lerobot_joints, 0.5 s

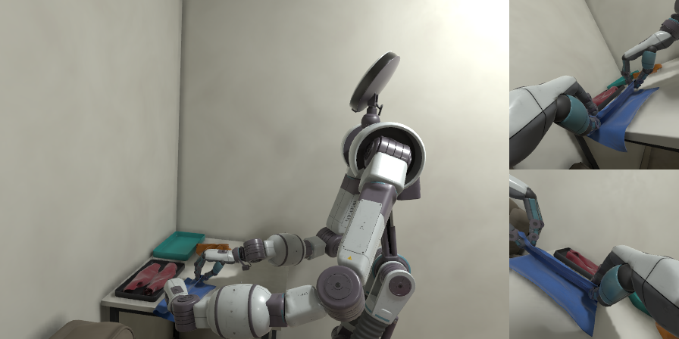R joints 22 6 -43 94 -40 -49 57, 676 99 45, 53 3 -85, 84 7 53, 0, tips 20 49 152, 27 65 155, 6 64 154. L joints 28 42 -26 71 131 -45 -90, 704 307 41, 34 -54 -77, -55 55 -63, 0, tips 22 -49 153, 30 -67 154, 6 -61 154. Torso joints 552. Base. Camera 266 1400 704, 16 -98 -14, -98 -17 6
{"right_j1.pos": 22.3, "right_j2.pos": 6.4, "right_j3.pos": -43.4, "right_j4.pos": 94.4, "right_j5.pos": -40.0, "right_j6.pos": -49.1, "right_j7.pos": 57.0, "right_grip.pos": 0, "right_thumb_x.pos": 19.8, "right_thumb_y.pos": 49.3, "right_thumb_z.pos": 152.4, "right_index_x.pos": 27.5, "right_index_y.pos": 64.9, "right_index_z.pos": 154.6, "right_middle_x.pos": 5.7, "right_middle_y.pos": 64.1, "right_middle_z.pos": 154.2, "left_j1.pos": 28.1, "left_j2.pos": 42.1, "left_j3.pos": -26.4, "left_j4.pos": 71.3, "left_j5.pos": 131.5, "left_j6.pos": -44.7, "left_j7.pos": -89.7, "left_grip.pos": 0, "left_thumb_x.pos": 22.1, "left_thumb_y.pos": -49.1, "left_thumb_z.pos": 153.1, "left_index_x.pos": 29.9, "left_index_y.pos": -67.4, "left_index_z.pos": 154.2, "left_middle_x.pos": 6.2, "left_middle_y.pos": -60.8, "left_middle_z.pos": 154.3, "t1.pos": 552.4, "forward.pos": 0.0, "left.pos": 0.0, "turn_left.pos": 0.0}

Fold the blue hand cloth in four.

{"right_j1.pos": 21.6, "right_j2.pos": 6.5, "right_j3.pos": -43.5, "right_j4.pos": 94.6, "right_j5.pos": -40.6, "right_j6.pos": -49.1, "right_j7.pos": 57.3, "right_grip.pos": 0, "right_thumb_x.pos": 24.3, "right_thumb_y.pos": 69.8, "right_thumb_z.pos": 144.3, "right_index_x.pos": 28.6, "right_index_y.pos": 49.0, "right_index_z.pos": 148.1, "right_middle_x.pos": 6.2, "right_middle_y.pos": 57.2, "right_middle_z.pos": 151.0, "left_j1.pos": 27.7, "left_j2.pos": 42.7, "left_j3.pos": -27.1, "left_j4.pos": 71.6, "left_j5.pos": 132.8, "left_j6.pos": -44.4, "left_j7.pos": -90.6, "left_grip.pos": 0, "left_thumb_x.pos": 23.9, "left_thumb_y.pos": -71.8, "left_thumb_z.pos": 144.3, "left_index_x.pos": 29.0, "left_index_y.pos": -53.2, "left_index_z.pos": 148.3, "left_middle_x.pos": 6.7, "left_middle_y.pos": -53.7, "left_middle_z.pos": 150.8, "t1.pos": 552.9, "forward.pos": 0.0, "left.pos": 0.1, "turn_left.pos": 0.0}
